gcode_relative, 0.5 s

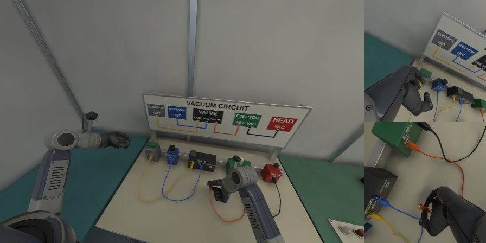R 454 -47 65, 17 80 -58, 0 -59 -81, 2, tips 18 35 106, 19 58 108, 6 45 63, -10 43 56, -22 42 51. L 470 339 275, 25 -78 -57, -83 -47 28, 15, tips 17 -26 106, 17 -68 108, 6 -43 74, -10 -40 66, -21 -39 60. Base. Camera 119 20 682, 80 17 -57, 21 -98 0

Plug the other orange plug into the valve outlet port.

T1 G91 G1 X84.6 Y-0.4 Z-16.4 A0.1 B-1.1 C1.1 S0.0
T2 G91 G1 X0.4 Y0.1 Z-0.2 A0.0 B0.0 C0.0 S15.3
